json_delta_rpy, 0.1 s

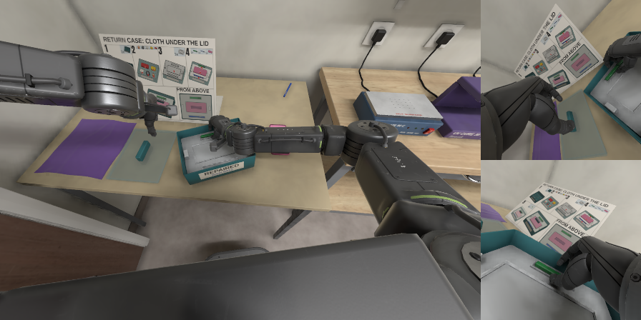R 559 45 878, 32 40 -86, 88 20 42, 10, tips 13 23 104, 13 55 105, 5 37 58, -8 34 52, -18 34 46. L 467 176 1026, 2 18 -98, -100 -4 -3, 27, tips 12 -12 104, 12 -66 105, 5 -36 62, -9 -34 55, -18 -33 50. Base. Camera 123 -8 1348, 54 -7 -84, -12 -99 0

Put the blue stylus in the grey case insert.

{"right": {"position": {"x": -0.4, "y": -2.7, "z": 14.0}, "rotation": {"roll": -0.3, "pitch": 0.1, "yaw": 0.0}, "grip": 0.11, "little": {"little_x": -0.2, "little_y": 0.0, "little_z": 0.9}}}
